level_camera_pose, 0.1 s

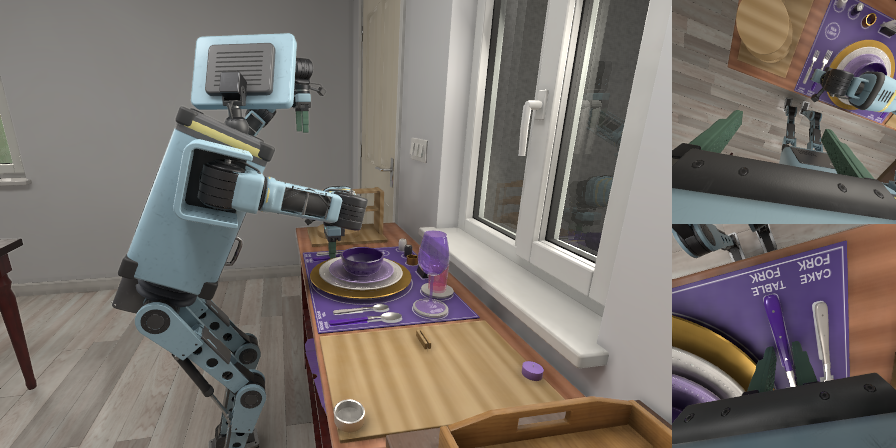R -19 505 1281, -1 100 0, -16 0 99, 24. L -126 54 1418, 0 100 0, 28 0 -96, 110. Base. Camera 524, 0 29 96, 100 1 0
R495626570499600500484500599024 L469514605500600500528500404110 B500500500

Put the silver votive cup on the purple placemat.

R495619570
